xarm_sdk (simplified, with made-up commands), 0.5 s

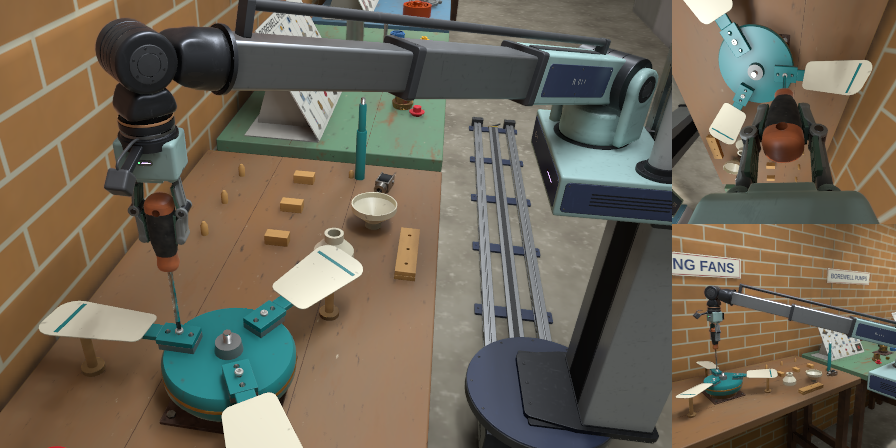R 754 690 1159, 0 0 -100, 100 7 0, 34. Base. Camera 449 1321 1601, 11 -83 -54, -99 -14 2
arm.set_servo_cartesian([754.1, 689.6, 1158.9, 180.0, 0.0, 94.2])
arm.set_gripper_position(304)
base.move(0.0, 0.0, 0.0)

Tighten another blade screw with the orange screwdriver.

arm.set_servo_cartesian([751.9, 685.3, 1159.5, 179.9, 0.0, 165.7])
arm.set_gripper_position(223)
base.move(0.0, -0.2, 0.0)
